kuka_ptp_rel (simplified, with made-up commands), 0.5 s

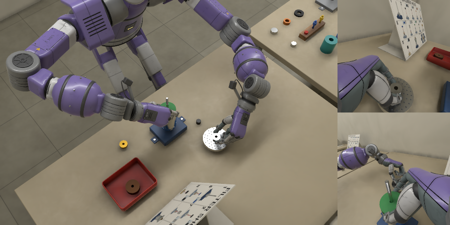R joints -31 117 59 108 139 -38 2, 495 -123 145, -33 56 -76, 86 50 0, 34, tips 15 13 125, 15 78 125, 7 45 67, -10 42 59. L joints 96 23 -53 66 91 -60 8, 635 -6 42, -32 -55 -77, -87 50 0, 13, tips 15 -26 125, 16 -66 126, 7 -43 71, -10 -40 63. Torso joints 312. Base. Camera 1044 -469 1142, -45 29 -84, 57 82 -2

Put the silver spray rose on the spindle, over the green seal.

R: PTP_REL {A1 -0.35, A2 0.00, A3 -0.11, A4 0.05, A5 -0.02, A6 0.33, A7 -0.30}
R: GRIP(18.6)
R: SET_thumb({thumb_x -0.2, thumb_y -2.9, thumb_z 0.3})
R: SET_index({index_x 0.1, index_y 2.5, index_z 0.5})
L: PTP_REL {A1 0.78, A2 0.41, A3 -0.63, A4 0.65, A5 0.45, A6 -0.03, A7 0.87}
L: GRIP(0.0)
L: SET_middle({middle_x 0.1, middle_y -0.1, middle_z -2.6})
L: SET_ring({ring_x 0.0, ring_y -1.1, ring_z -3.0})
